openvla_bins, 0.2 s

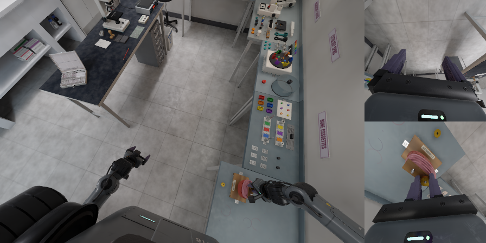R 396 372 716, 0 36 93, -56 -77 30, 22. L -254 194 783, 9 -8 99, -86 -50 4, 94. Base. Camera 984, 0 -36 -93

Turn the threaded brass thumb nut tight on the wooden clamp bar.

128 128 128 128 128 128 101 128 128 128 128 128 128 255 128 128 128
